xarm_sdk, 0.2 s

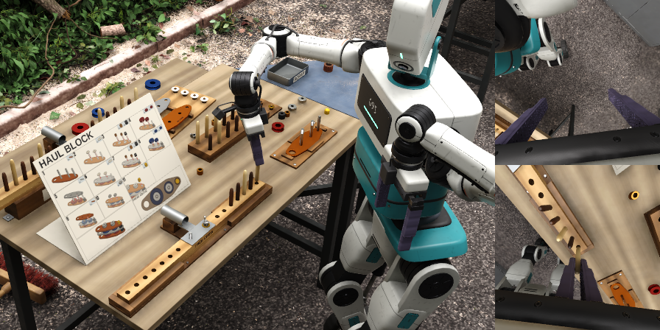R 373 -198 130, -21 0 -98, 0 -100 0, 11. L 204 312 322, 0 0 -100, 0 100 0, 128. Base. Camera 783 1318 1319, -19 -77 -61, -98 21 5
right.set_servo_cartesian([373.4, -197.5, 129.9, -180.0, 12.2, -0.1])
right.set_gripper_position(70)
left.set_servo_cartesian([203.7, 312.1, 321.9, 180.0, 0.0, -180.0])
left.set_gripper_position(850)
base.move(0.0, 0.0, 0.0)

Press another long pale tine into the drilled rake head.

right.set_servo_cartesian([373.4, -197.5, 128.9, -179.9, 12.2, -0.2])
right.set_gripper_position(0)
left.set_servo_cartesian([203.8, 312.2, 321.9, 180.0, 0.0, -180.0])
base.move(-0.2, 0.0, 0.0)
